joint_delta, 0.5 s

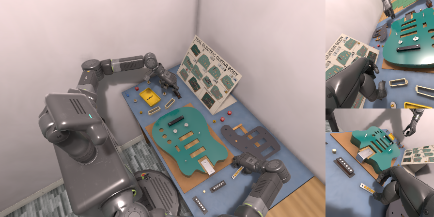R joints 62 34 -66 52 105 -80 -92, 523 -229 885, 0 1 -100, -19 98 1, 28, tips 15 25 125, 24 68 125, 6 68 125, -10 40 66, -22 39 60. L joints 47 66 -52 93 96 -57 -38, 466 332 957, 0 0 -100, -60 80 0, 16, tips 17 -25 106, 17 -69 108, 6 -43 74, -10 -40 66, -21 -39 59. Torso joints 380. Base. Camera 126 -319 1890, 21 50 -84, 86 -51 -9

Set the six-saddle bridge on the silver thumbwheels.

R494489501474498499479500t500500500i500501500m500500500r500500501l500500500 L500500500500500500500501t500501500i501500499m500500500r500499499l501500499 B500500500
